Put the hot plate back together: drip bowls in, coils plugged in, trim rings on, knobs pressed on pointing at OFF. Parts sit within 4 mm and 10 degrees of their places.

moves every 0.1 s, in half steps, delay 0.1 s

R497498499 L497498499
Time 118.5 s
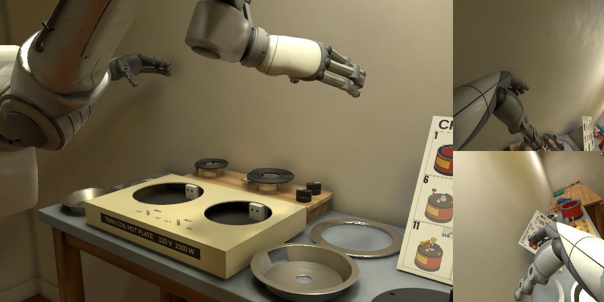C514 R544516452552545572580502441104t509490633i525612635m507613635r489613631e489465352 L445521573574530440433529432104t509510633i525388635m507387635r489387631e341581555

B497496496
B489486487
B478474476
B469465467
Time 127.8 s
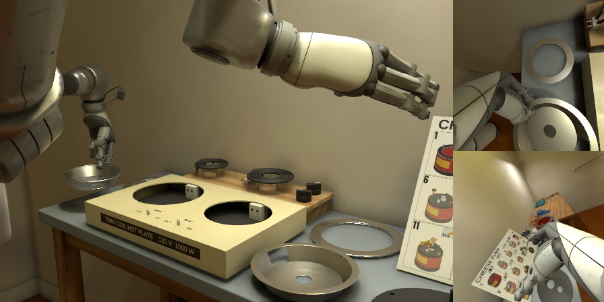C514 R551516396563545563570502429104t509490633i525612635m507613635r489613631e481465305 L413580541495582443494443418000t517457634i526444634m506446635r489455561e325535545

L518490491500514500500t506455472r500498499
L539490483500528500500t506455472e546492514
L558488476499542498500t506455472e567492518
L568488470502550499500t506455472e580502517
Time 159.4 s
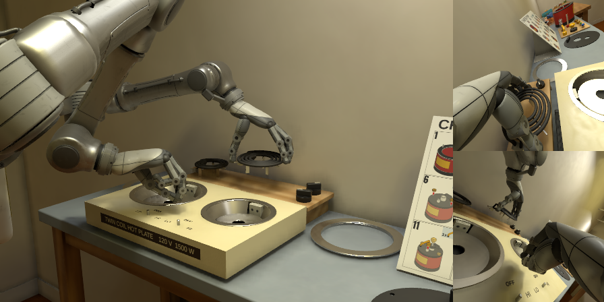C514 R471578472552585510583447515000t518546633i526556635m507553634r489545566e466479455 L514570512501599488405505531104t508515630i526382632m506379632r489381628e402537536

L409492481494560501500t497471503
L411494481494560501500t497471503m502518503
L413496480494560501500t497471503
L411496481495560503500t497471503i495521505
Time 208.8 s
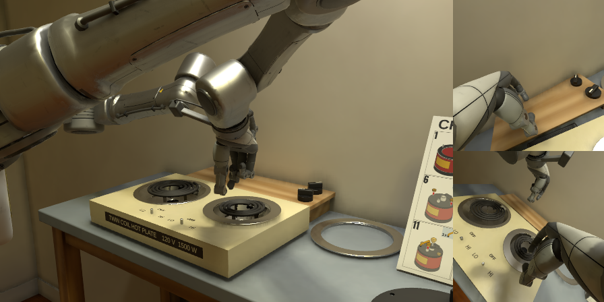C514 R499570455487599502539503592014t516529622i518573624m507547580r489543571e524478359 L509565520514599499440508420017t516472622i517425624m507453580r489457571e407543532

B500489503
B501477505
B502464508
B502453510
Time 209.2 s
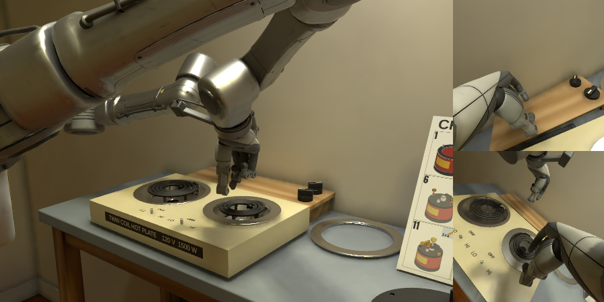C514 R502570452487599502538503592014t516529622i518573624m507547580r489543571e530478355 L512565517515599499441508420017t516472622i517425624m507453580r489457571e411543527

B502445513
B503440514
B503436515
B503435515
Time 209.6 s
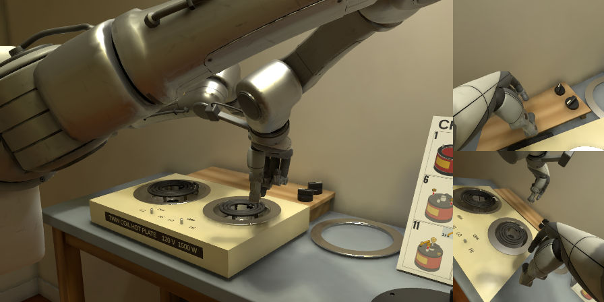C514 R518570440487599501535503594014t516529622i518573624m507547580r489543571e551478344 L526565505515599500444508418017t516472622i517425624m507453580r489457571e425543511

B503437514
B503442513
B502449511
B501459509
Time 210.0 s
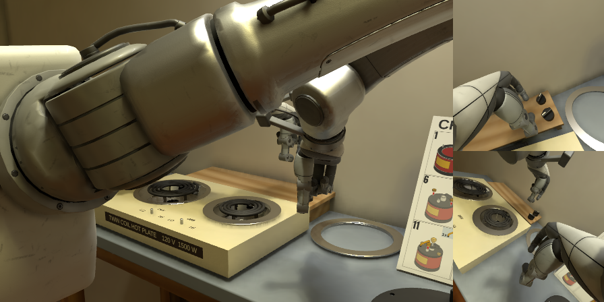C514 R536571428486599501531503595014t516529622i518573624m507547580r489543571e571478334 L541565493514599501447508415017t516472622i517425624m507453580r489457571e438543495

B501469507
B501482505
hold
hold
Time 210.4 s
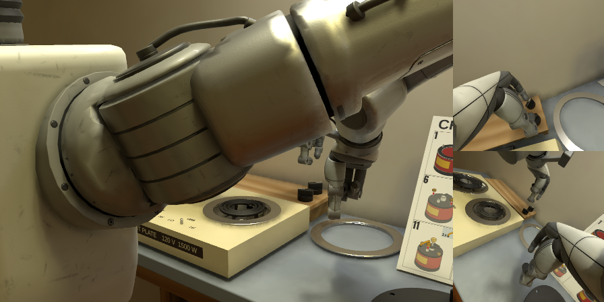C514 R543570423487599501529503596014t516529622i518573624m507547580r489543571e578478331 L547565488514599501449508414017t516472622i517425624m507453580r489457571e443543490

hold
hold
hold
hold
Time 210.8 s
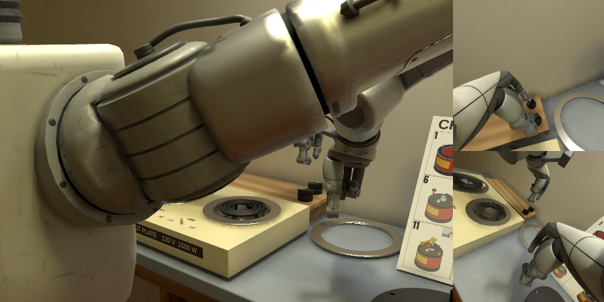C514 R543570423487599501529503596014t516529622i518573624m507547580r489543571e578478331 L546565489514599501449508414017t516472622i517425624m507453580r489457571e443543490

hold
hold
R505500520501500497500t500498500i500502500
R519506542500502496500t499494500i499505500
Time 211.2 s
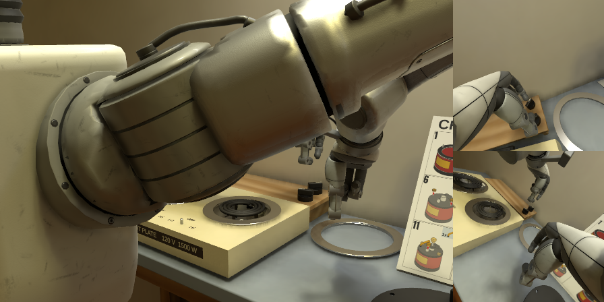C514 R543570423487599501529503596015t516529622i518573624m507547580r489543571e578478332 L547565489514599501449508414017t516472622i517425624m507453580r489457571e443543490

R535524573499502494500t499491500i499509500
R547540598499504491500t498491501i499509501e500522600
R552550609500504488500e496530610
R551554607502504487500e493540607
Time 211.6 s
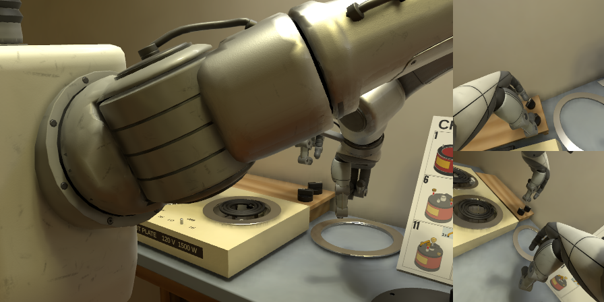C514 R550575437491600500531503595027t515521623i517581624m507547580r489543571e578480345 L547565489514599501449508414017t516472622i517425624m507453580r489457571e443543490

R547554598502504487500e491546597
R542550585501502490500e487548587
R527540561502502492500
R516528535
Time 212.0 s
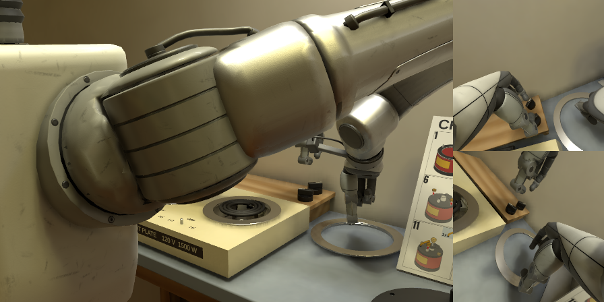C514 R562588460498600499533502594031t514518623i516584625m507547580r489543571e576490368 L547565489514599501449508414017t516472622i517425624m507453580r489457571e443543490

R506512513
hold
hold
hold
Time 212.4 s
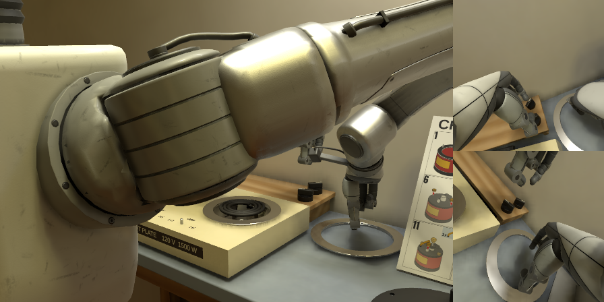C514 R564591463500600500533500594031t514518623i516584625m507547580r489543571e576492370 L546565489514599501449508414017t516472622i517425624m507453580r489457571e443543490

R496514500
R491528501
R491538501
R493538500
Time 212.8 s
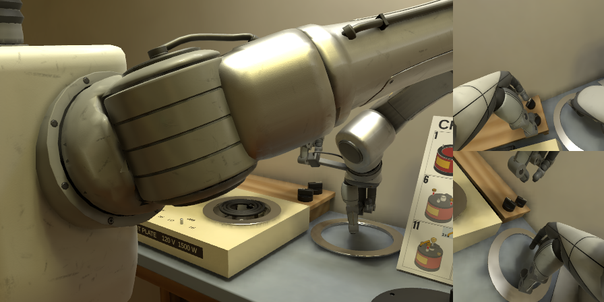C514 R563595463500600500533500594031t514518623i516584625m507547580r489543571e576495372 L546565489514599501449508414017t516472622i517425624m507453580r489457571e443543490

R495532499
R495520496
R491508489
R487502482
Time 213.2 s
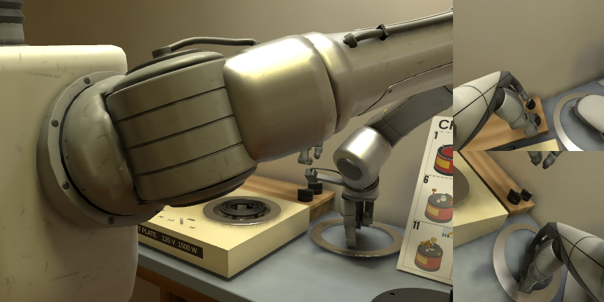C514 R562601463500600500533500594031t514518623i516584625m507547580r489543571e576498373 L547565489514599501449508414017t516472622i517425624m507453580r489457571e443543490

R487498478
R483498473
R480500468
R478500464
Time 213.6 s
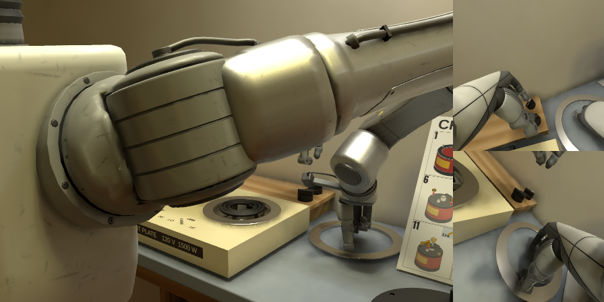C514 R559602458500600500533500594031t514518623i516584625m507547580r489543571e577498369 L546565489514599501449508414017t516472622i517425624m507453580r489457571e443543490

R479498461t500499500
R477498462
R480500468
R484500474
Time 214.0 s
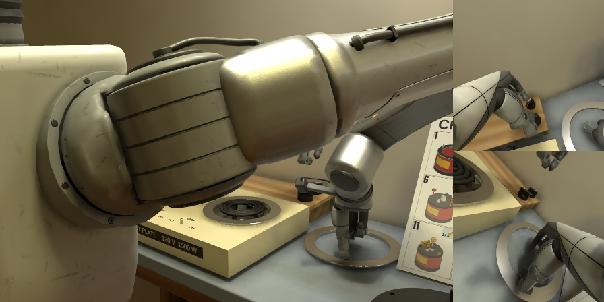C514 R555602450500600500533500594031t514518623i516584625m507547580r489543571e579498364 L546565489514599501449508414017t516472622i517425624m507453580r489457571e443543490

R490500483
R494498490
R497494499
R501486506e493484511
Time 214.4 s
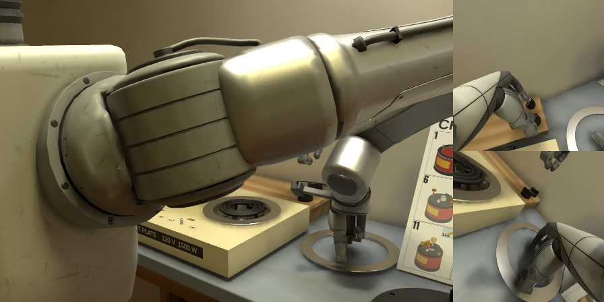C514 R554602447500600500533500594031t514518623i516584625m507547580r489543571e580498363 L546565489514599501449508414017t516472622i517425624m507453580r489457571e443543490

R503472512e492478510
R504460514e491472505
R507456515e492474502
R509458518
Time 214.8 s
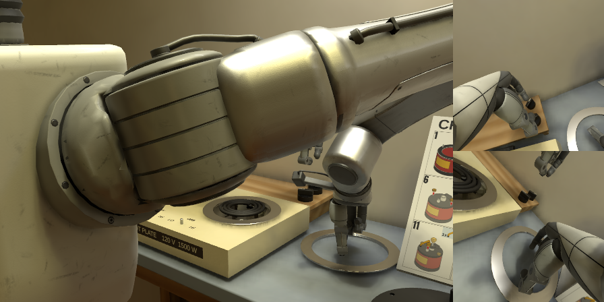C514 R555597450500600500533500594031t514518623i516584625m507547580r489543571e578494364 L547565489514599501449508414017t516472622i517425624m507453580r489457571e443543490

R505474511
R499490503
hold
R497498499
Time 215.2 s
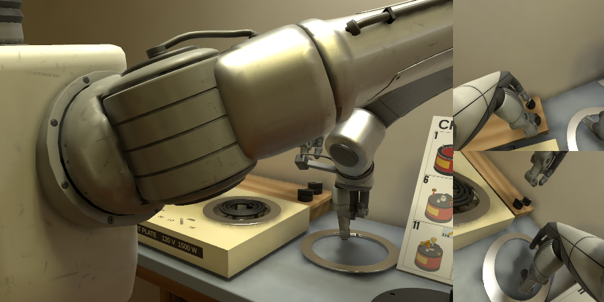C514 R556591452500600500533500594031t514518623i516584625m507547580r489543571e577490364 L546565489514599501449508414017t516472622i517425624m507453580r489457571e443543490

Rt500501499i500498499 L501498497
R496492493t501505499i501495499 L510504489498500501500
R494488483499500503500 L523516479497500502500
R491488466501500506500i501496500 L543538467495498503500
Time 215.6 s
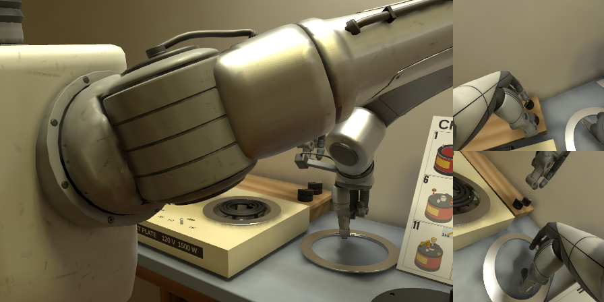C514 R556590451499600500533500594026t515521622i517580624m507547580r489543571e578489362 L549567487514599500449507414017t516472622i517425624m507453580r489457571e446543488

R489494451502500511500i500495500 L557560456493498504500
R489500443500500512500 L561572451493498504500
R487506444499500510500t500501500i500497500 L559574455492498502500e554522451
R486510450501500509500t501504500 L553572461494498501500
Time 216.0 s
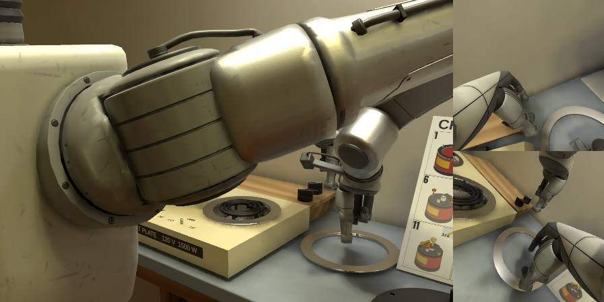C514 R553590440492600501533502594022t515523622i517575624m507547580r489543571e580489351 L562582477510599494450500413017t516472622i517425624m507453580r489457571e458548479

R488514458501500509500t500502499i500498499 L545564466494498501500
R492514472t500508498i501492497m500500498r500500498 L529550475
R493512485499500503500t500502500i500501500m499500500r501500500 L515532486
R494506494t500504500i500497500m500500499 L504516495499500498500
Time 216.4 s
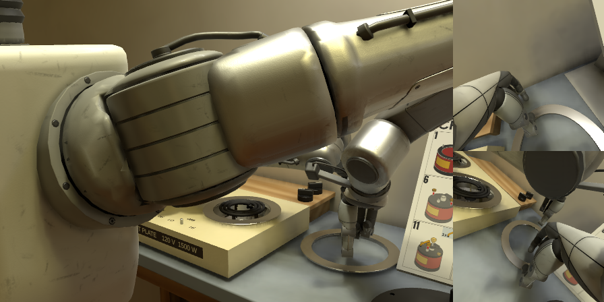C514 R552593434488599501533503594015t516528621i518570622m507547579r489543570e582491346 L569592472509599491451497413017t516472622i517425624m507453580r489457571e464551472

Rt500499501i499504502m500500501r500500501
hold
hold
R497506499t500499500i500501500 L497504499
R497514499 L497514499
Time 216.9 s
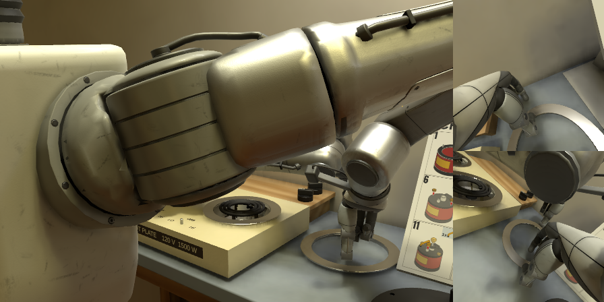C514 R552593433488599501533503594016t516528622i517574624m507547580r489543571e582492346 L570593471509599491451496413017t516472622i517425624m507453580r489457571e464552471

R497522499 L498522501
R497526499 L498524501
R497524499 L497524499
R497520499 L496520498
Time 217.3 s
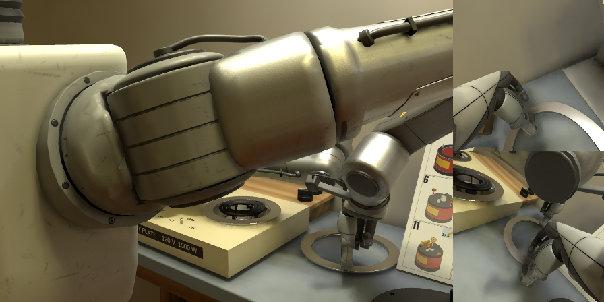C514 R552599433488599501533503594017t516527622i517574624m507547580r489543571e583496347 L570598472509599491451496413017t516472622i517425624m507453580r489457571e464555470

R496514500e499508514 L496514498
R496508500 L497508499
R497502499
hold
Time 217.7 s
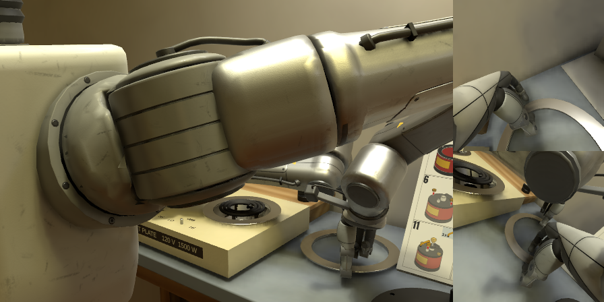C514 R552602433488599501533503594017t516527622i517574624m507547580r489543571e583497349 L570602471509599491451496413017t516472622i517425624m507453580r489457571e464557469

Rt500502500i500498500 Lt500499501i500502500
Rt501505500i501495500 Lt501496501i501505500
Li501505500
Rt501505500i501495500 Lt501495500i501505500
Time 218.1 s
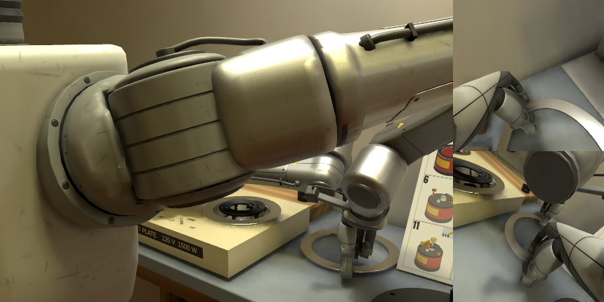C514 R552602433488599501533503594013t516530622i518571624m507547580r489543571e583497349 L570602471509599491451496413013t516470623i518428624m507453580r489457571e464557469

Rt501505500i500495500 Lt501494500i500505500
Ri500495500 Lt501494500i500505500
Rt500501500i500499500 Lt500497500i500505500
Rt500503499i501496498m500500499 Lt500497499i500503499
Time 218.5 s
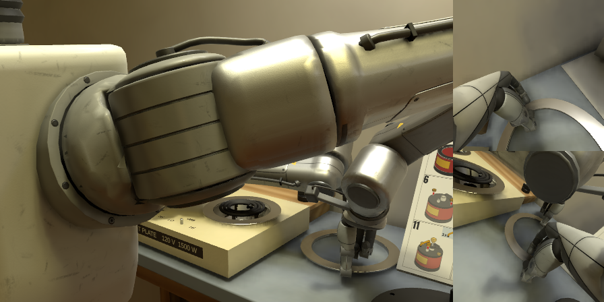C514 R552602433488599501533503594007t517534622i518567624m507547580r489543571e583497349 L570602471509599491451496413006t517466623i518433624m507453580r489457571e464557469

Rt500506498i501492496m500500497r500500497 Lt501494497i501505497m500500498r500500498
Rt500506498i501493497m500500496 Lt501494498m500500497r500500497
Rt500504499i500496498r500500497 Lt501493498i501506498m500500496r500500497
Rt500504499m500500497r500500497 Lt501493498i501505499m500500496r500500497
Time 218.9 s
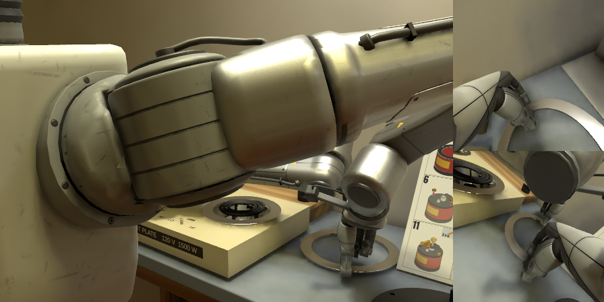C514 R552602433488599501533503594005t517535622i518566623m507547577r489543568e583497349 L570601471509599491451496413005t517465623i519435623m507453578r489457569e464557469

Rt500504499m500500497r500501497 Lt501493498r500499497
Rt500504499m500501498 Lt501493498m500500498
hold
hold
R497492499 L497492499
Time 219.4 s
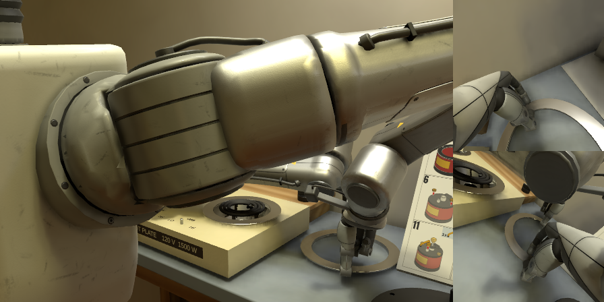C514 R552602433488599501533503594006t517535622i518566623m507547574r489544565e583497349 L570601471509599491451497413005t517465623i519435624m507453574r489456566e464557469

R497482499 L497482499
R497470499 L497468499
R496460500 L497458499e507474508
R496452500498500501500 L497452499
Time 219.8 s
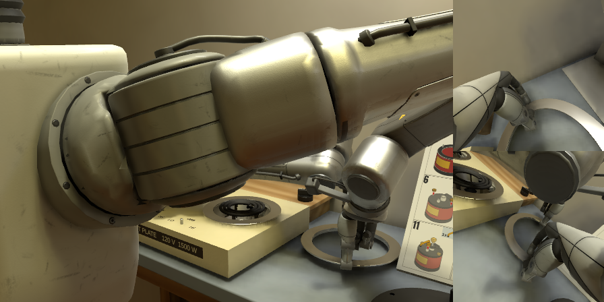C514 R552597433488599501533503594006t517535622i518566623m507548574r489544565e583495348 L570597471509599491451496413005t517465623i519435624m507453574r489456566e464555470

R497450499 L496450500
R497458499 L496458500
R497470499 L497470499
R497484499 L498484501
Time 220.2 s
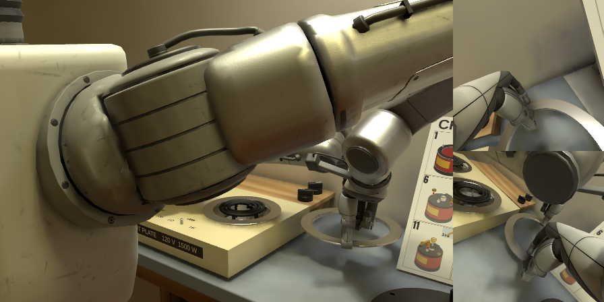C514 R552588433487599501533504594006t517535622i518566623m507548574r489544565e581488345 L569588471509599491451496413005t517465623i519435624m507453574r489456566e465550472

Rt500505498i501496499 L498492501
hold
hold
R493488500 L494486501
R486474504 L485472507
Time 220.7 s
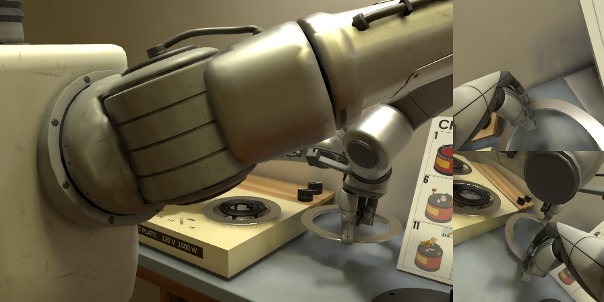C514 R552587433487599500533504594006t517535622i519566623m507548574r489544565e581487344 L570587472509599491451496413005t517465623i519435624m507453574r489456566e465549472

R464460517500496500500 L459458520500496500500
R440454532500494500500 L433452536500494500500e455488546
R420456546499492498500e478474565 L409456551500492500500e434494557
R407464552499490498500e473476579 L394464557500490500500e420502558
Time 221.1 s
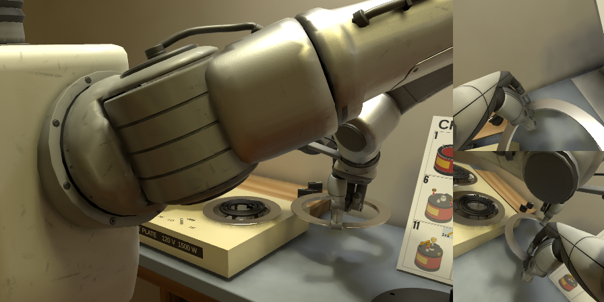C514 R543579438487599500531504595006t517535622i519566623m507548574r489544565e578481352 L560578477510599491454497411005t517465623i519435624m507453574r489456566e455547481

R402474555500488500500e470484586 L387474561500490500500e413508553
R402480555500488500500e465492589 L387478561501490502500e407508547
R404484554500488500500e462496591 L386484560499488503500e407506543
R404488554500488500500e456498590 L385488561499488503500e402506539
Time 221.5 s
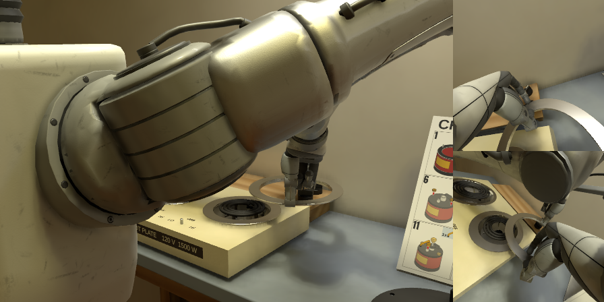C514 R523574450488599499523504597006t517535622i519566623m507548574r489544565e570478370 L537573490511599493461498408005t517465623i519435624m507453574r489456566e436549492

R402492555500490500500 L385492561498488501500e399504533
R402494555502490499500 L385494561500488500500
R404496554502488499500 L386496560501490502500
R404500554501488502500 L386500560499490503500
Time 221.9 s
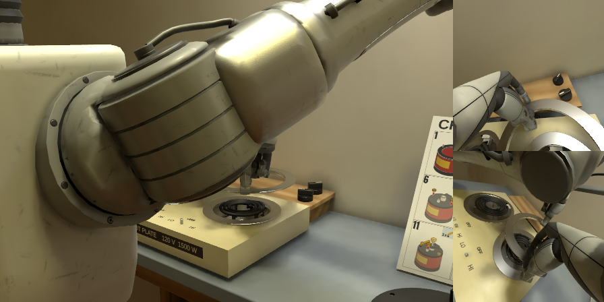C514 R503572462489599498515504599006t517535622i519566623m507548574r489544565e559478389 L513572503513599494469498405005t517465623i519435624m507453574r489456566e413551498

R405504555501488502500 L386502560498488501500e389496509
R405506555500490500500 L386504560500488500500e387492503
R406510553502490499500 L387508557501490502500e390492496
R409514551503488501500 L391514555501490502500e393492490
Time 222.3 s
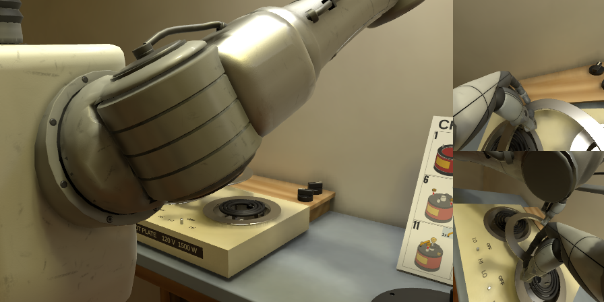C514 R482574475489599496507504600006t517535622i519566623m507548574r489544565e545482405 L489573516513599494476497403005t517465623i519435624m507453574r489456566e388549498

R424518544503490501500 L407518547501490502500e410492487
R440522536503492501500 L427520537501492502500
R463522520 L455522523
R484520508 L477518509500498500500
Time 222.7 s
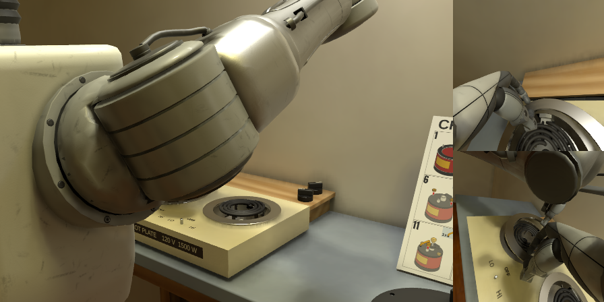C514 R466578484489599496500504600006t517535622i519566623m507548574r489544565e534488414 L471577526513599495482497402005t517465623i519435624m507453574r489456566e373548495

R498512501 L492508502
R502502499500500500500
R501498497 L501498497
hold
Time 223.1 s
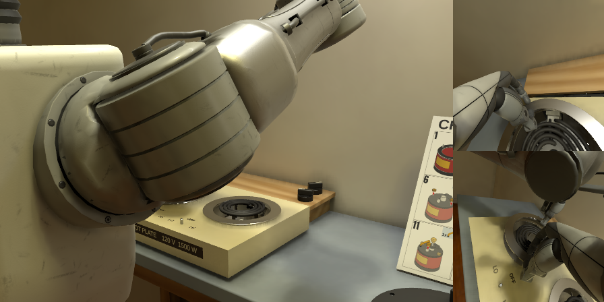C514 R465580485489599497499503600006t517535622i519566623m507548574r489544565e533489415 L469579527513599495483497401005t517465623i519435624m507453574r489456566e371549495

hold
hold
R504498495 L502496496
R506498494 L504496495
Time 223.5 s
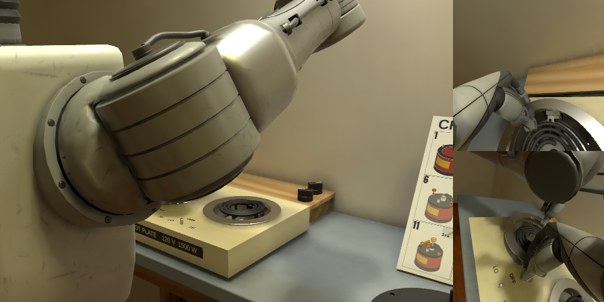C514 R465580485489599497499503600006t517535622i519566623m507548574r489544565e533489415 L469580527513599495483497401005t517465623i519435624m507453574r489456566e371549495

hold
hold
hold
R500500496 L501502497
R500504496498500501500 L500506496499500503500
